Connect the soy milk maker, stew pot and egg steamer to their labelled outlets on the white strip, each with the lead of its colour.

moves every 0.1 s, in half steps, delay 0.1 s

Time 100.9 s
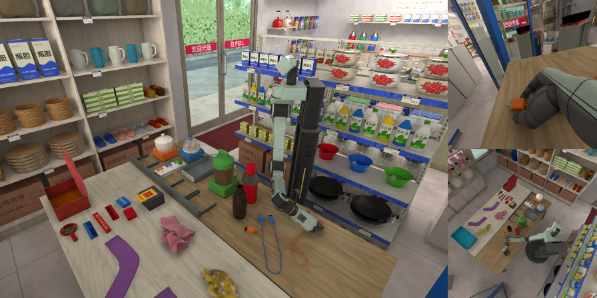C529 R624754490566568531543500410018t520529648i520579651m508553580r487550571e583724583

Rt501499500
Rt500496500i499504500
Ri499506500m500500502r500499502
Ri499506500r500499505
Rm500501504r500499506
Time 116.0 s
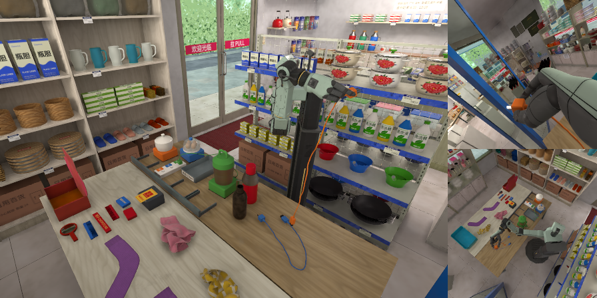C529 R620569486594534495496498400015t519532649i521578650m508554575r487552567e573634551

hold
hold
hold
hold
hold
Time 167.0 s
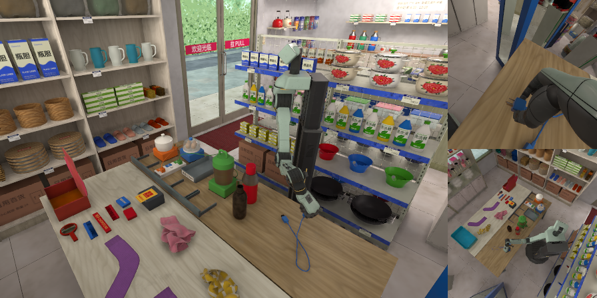C529 R611742499500596527563521425015t519532648i520578650m509554576r486552568e593709584

R532530506497528497500
R520536505499518497500
R511538505501510498500
R504524502
R500506500498500499500
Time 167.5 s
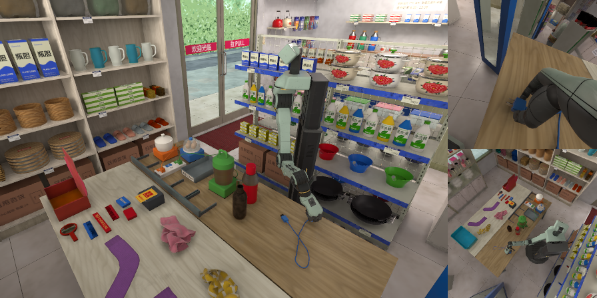C529 R619751500508596525544519412015t519532648i520578650m509554576r486552568e597716593

hold
hold
Rt502520495i503480494
R500500500t501507499i501493499
Rt500499500i500501500
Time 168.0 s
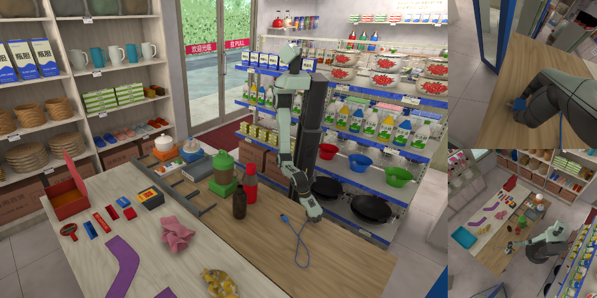C529 R619752500508597525544518412015t519532648i520578650m509554576r486552568e597716593

hold
Rt500499500
Rt500499500i500500499
Rt500497500i499502500
Rt500494500i499508500m500499504r500498503
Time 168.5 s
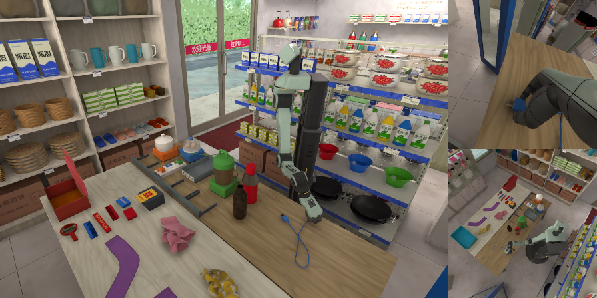C529 R619752500508597525544518412019t519529649i520580650m509554576r486552568e597716593

Rt500493500i499509500m500500507r501497507
Rt500496500i499505500m499500507r501497508
Rt501500500i500501500m499500507r501498507
Rt500501500m499499506r500500505
Rr500500504
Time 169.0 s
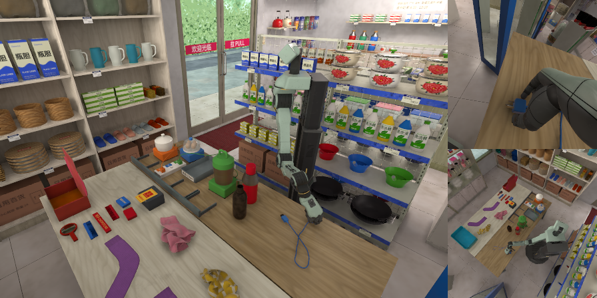C529 R619752500508597525544518412028t519524649i519588650m508553585r487548577e597716593

Rm500500503
R499500502501500498500
R497500501500500487500
R494500499500500476500
R491500500499498469500m500500501
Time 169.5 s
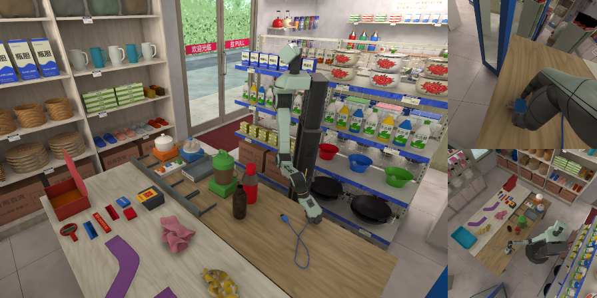C529 R619752500515596524546515412027t519524649i519588651m508552589r487548580e596716594

R491502500499498464500
R493504501500500462500
R493502501501500465500
R491502500501498465500
R491504500499498464500
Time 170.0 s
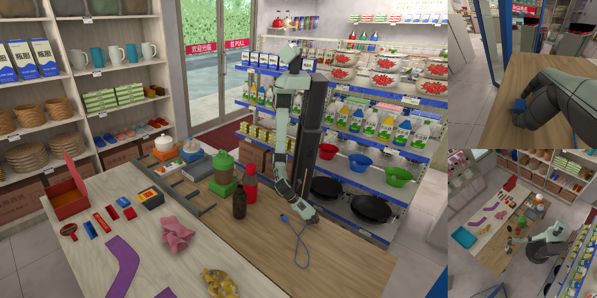C529 R618752501545586525549499413027t519524649i519588651m508552589r487548580e588717595

R493506501499500464500
R493506501499500464500
R493506501501498465500
R496508500500500467500
R496506500500500471500
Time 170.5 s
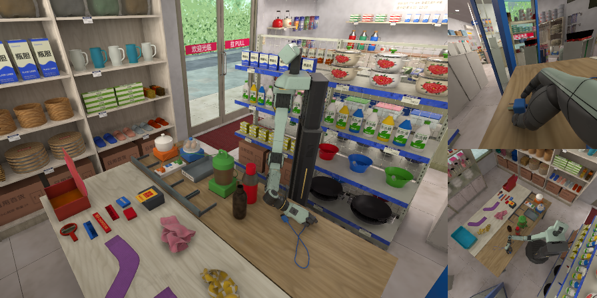C529 R617753501571566525547482414027t519524649i519588651m508552589r487548580e582714593

R497504501499500478500
R498502499499500488500
hold
Rt500501500
hold
hold
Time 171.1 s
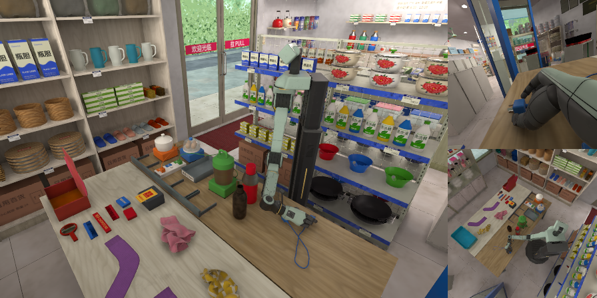C529 R617753500579556525545475414026t520525649i519588651m508552589r487548580e579712590

hold
R501500498502492501500t500503500i501494500
R501500498502484501500t500505500i501493500
R500500496500480500500i500493500
R500500496500482500500t499504500i500493500
R499498497501490503500t499504500i500493500
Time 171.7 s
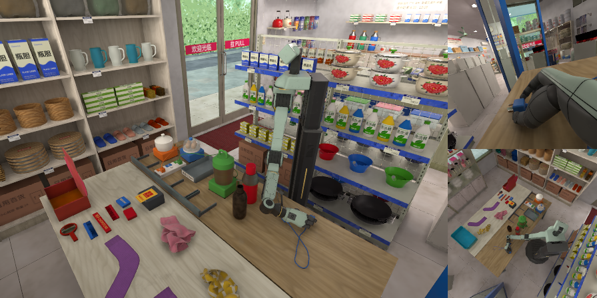C529 R617753500576555535554476420019t520529649i520582651m508552589r487548580e577704581

R500498500t500505499i501492498
Rt501517496i503482495m500500497r500500497
Rt503527492i505473490m500500496r500500496
Rt503530491i505471490
Rm500500496r500500497
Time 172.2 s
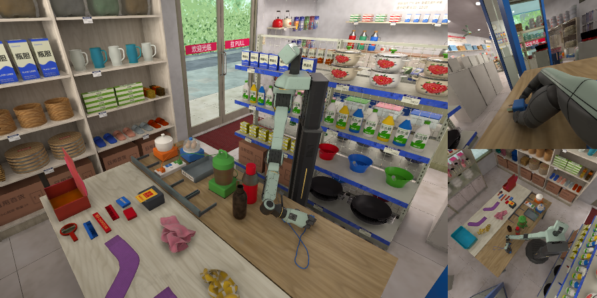C529 R617753500574556537557477421015t519530649i522577650m508552586r487548576e576700577

Rm500500496r500500497
Rm500500496r500500497
Rm500500496r500500497
Rm500500496r500501497
hold
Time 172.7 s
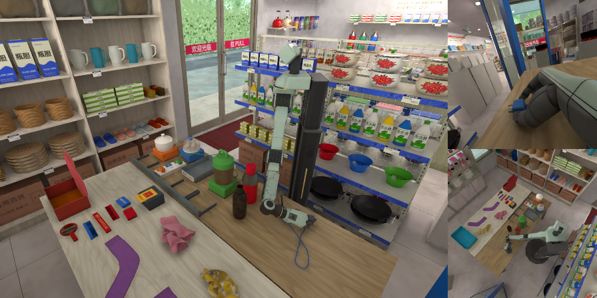C529 R617753500574556537557477421015t519530649i522576650m508552580r487549572e576700577

Rm500501497r500501497
R500486500
R501460498
R502438496501502498500m500501498r500501498
R505420494503504497500
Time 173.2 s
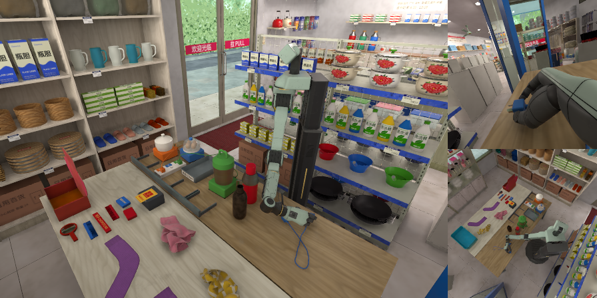C529 R617747500574556537556477421016t519530649i522576650m508553577r487550569e577702579

R508408493505506498500
R510400493506508496500
R511398496509510495500
R509396500509512495500
R505394504507512494500
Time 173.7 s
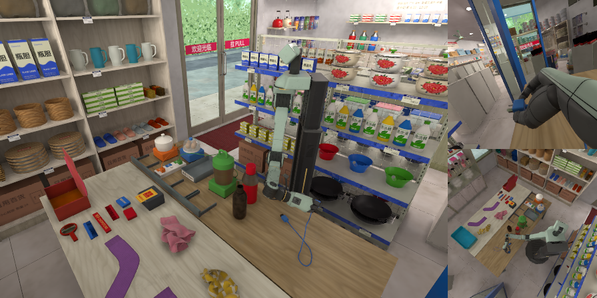C529 R619720498578553534549481415016t518530649i522576650m508554575r487551567e579708585

R499394506505512494500
R495394506504514495500
R492396507504514495500
R489396510505514494500
R486396511505514494500
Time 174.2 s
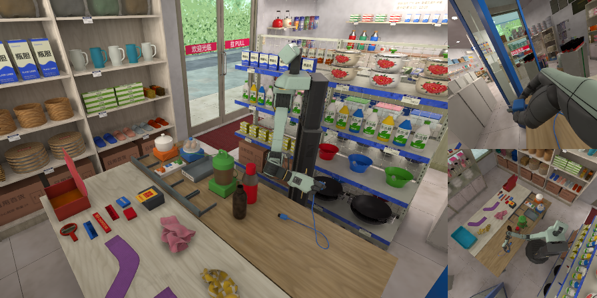C529 R618691499584548525537483409016t518530649i522576650m508554575r487551567e579709586

R486396511505514494500
R486396511505514494500
R486398511504512495500
R487398514504512495500
R487396514505514494500
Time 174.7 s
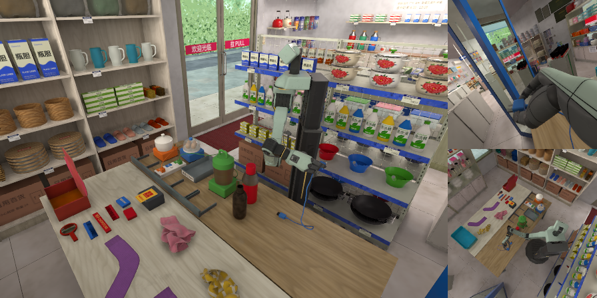C529 R615661502589543515523486404016t518530649i522576650m508554575r487551567e575704582

R486396516505514494500
R486396516503514495500
R486396516503514495500
R486396516504514495500
R486398516504514495500
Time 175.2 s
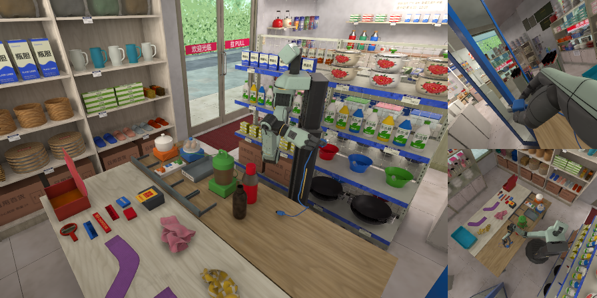C529 R611632506592538504508489401016t518530649i522576650m508554575r487551567e569693574

R487398518503516493500
R489402519503516495500
R490410517504514495500
R491426514503510495500
R493444510502508496500
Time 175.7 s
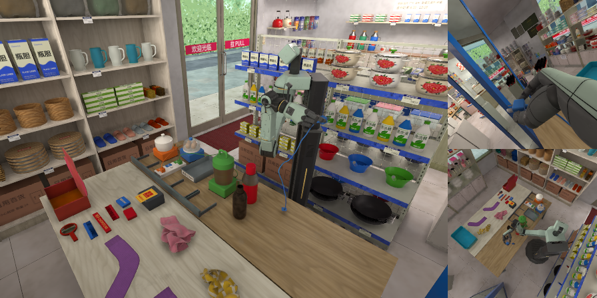C529 R608605510594534492494493400016t518530649i522576650m508554575r487551567e563676565

R496468505
R499490502
hold
hold
hold
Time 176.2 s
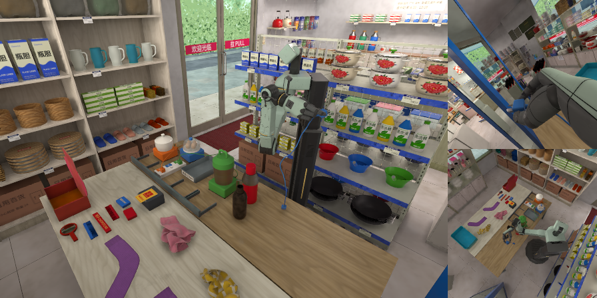C529 R607599511594533490491494401016t518530649i522576650m508554575r487551567e561670563

hold
hold
hold
hold
hold
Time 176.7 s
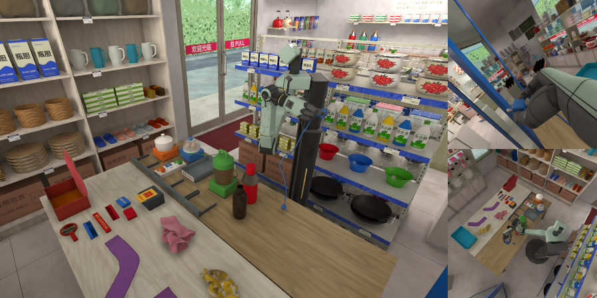C529 R607599511594533490491494401016t518530649i522576650m508554575r487551567e561671563

hold
hold
hold
hold
hold
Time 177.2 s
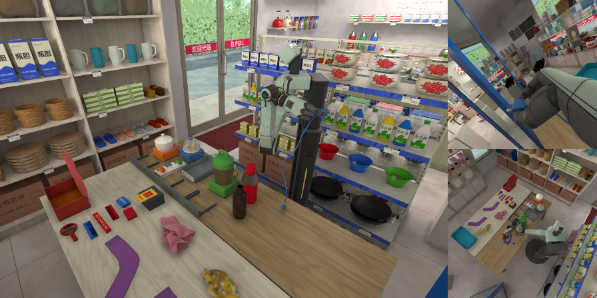C529 R607599511594533490491494401016t518530649i522576650m508554575r487551567e561671563

hold
hold
hold
R497506534503500499500
R493514572504500500500
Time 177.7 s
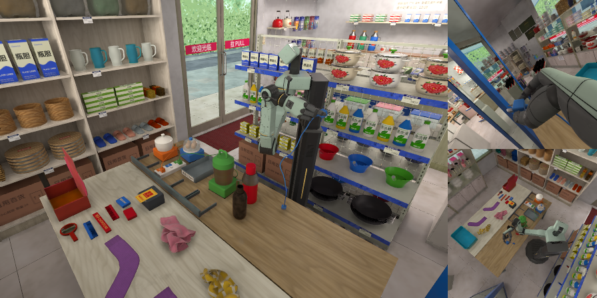C529 R607599512594533490491494401016t518530649i522576650m508554575r487551567e561671563

R481518593505502498500
R467520599506504496500
R456526599508504497500
R450528594508504497500
R443528590508506497500
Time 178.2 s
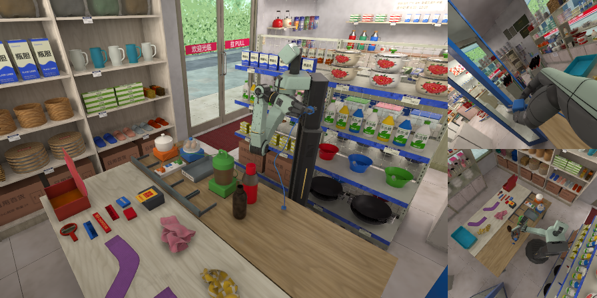C529 R599605537594531487487500401016t518530649i522576650m508554575r487551567e549677572

R435526589508508497500
R430524584508508497500
R426522583511508496500
R425518580511510496500
R424518579508512497500
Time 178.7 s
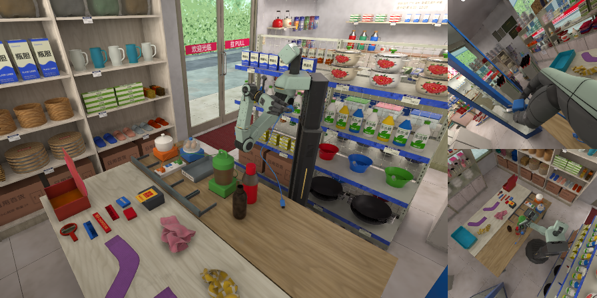C529 R580612560594528480477508403016t518530649i522576650m508554575r487551567e528683595

R423516581505514498500
R423514581505516498500
R425514580503518497500
R425514580501520498500
R425514582500522500500
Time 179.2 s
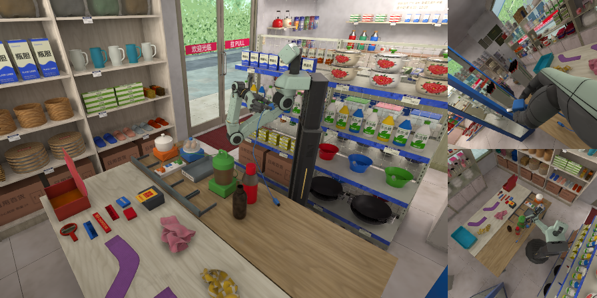C529 R559616581590527466461513409016t518530649i522576650m508554575r487551567e515686626

R425516582498522499500
R425516582496522498500
R425518580496522500500
R425520580494522499500
R425522580492524498500
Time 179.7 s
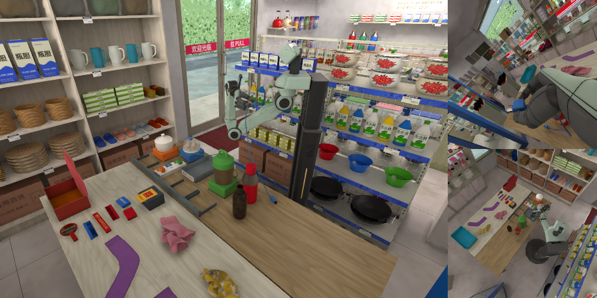C529 R538621603580525446442510419016t518530649i522576650m508554575r487551567e516693657

R425526580489524499500
R426530578489522499500
R429534577489520499500
R431540574489520499500
R434550571489520499500
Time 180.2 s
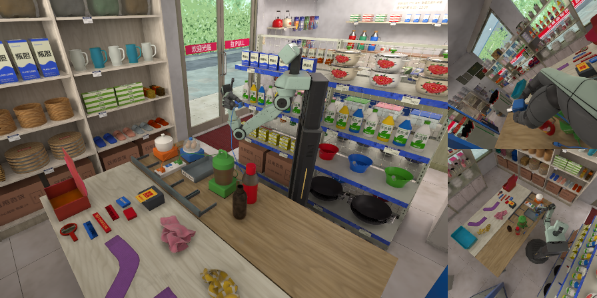C529 R518629624567517428426503433016t518530649i522576650m508554575r487551567e528702675

R441560570488518501500
R448574564487518500500
R457586555487516499500
R470596541489514499500
R481602531491514500500
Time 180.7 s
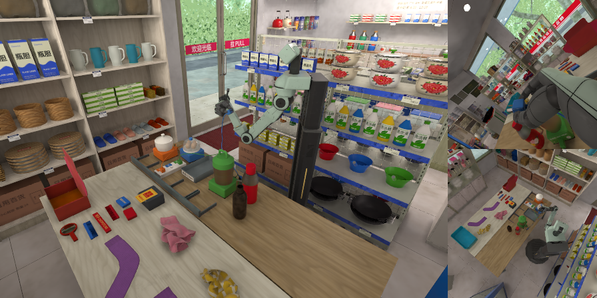C529 R503648641554507416416496446016t518530649i522576650m508554575r487551567e544713679

R494606522491512500500
R503604512493510501500
R506592505495510502500
R506574501496508500500
R506542501
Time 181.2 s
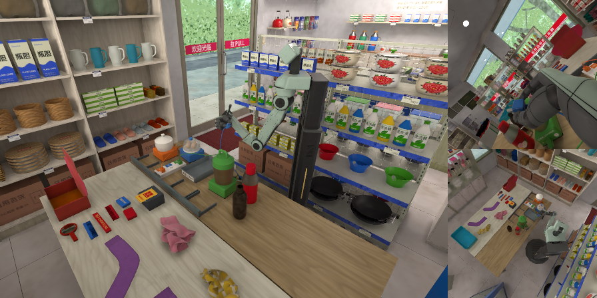C529 R502675645544500410411492456016t518530649i522576650m508554575r487551567e564725671

hold
R500500500
hold
hold
B507500500
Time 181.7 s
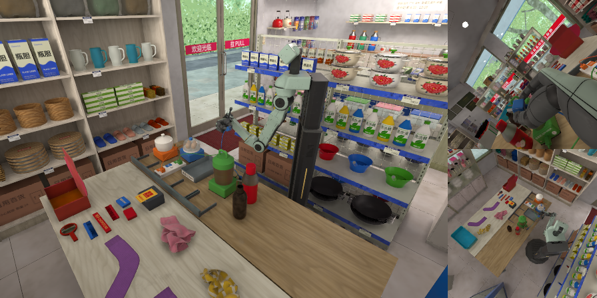C529 R502679645544500410410492456016t518530649i522576650m508554575r487551567e567727669

B518500500
B529500499
B539500499
B548500499
B553500499
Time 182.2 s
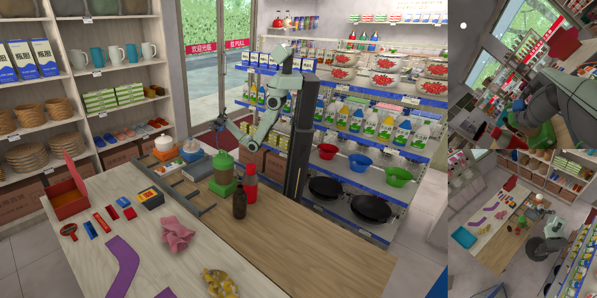C529 R488679646544500410410492457016t518530649i522576650m508554575r487551567e556727670

B554500498
B553500498
B549500498
B543500499
B534500499
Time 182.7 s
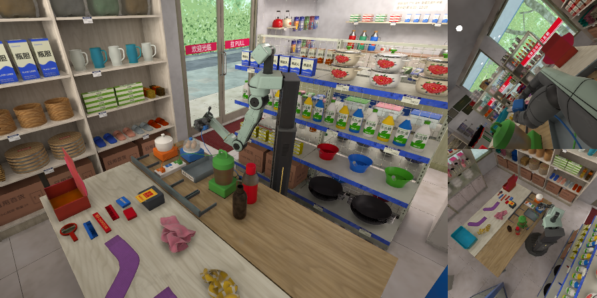C529 R458679650543500410410492457016t518530649i522576650m508554575r487551567e527727674

B523500500
B511500500
hold
hold
hold
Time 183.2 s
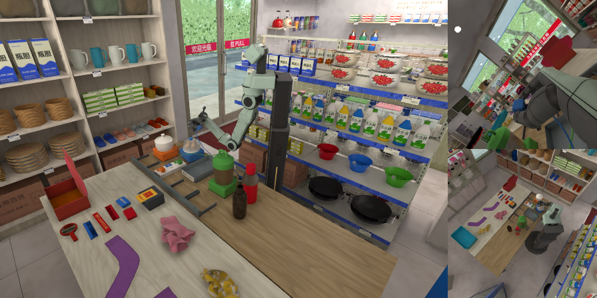C529 R450679651543500410410492457016t518530649i522576650m508554575r487551567e516727675

hold
R482506496511506501500
R467510489524512500500
R461512484530514501500
R457514484533514500500
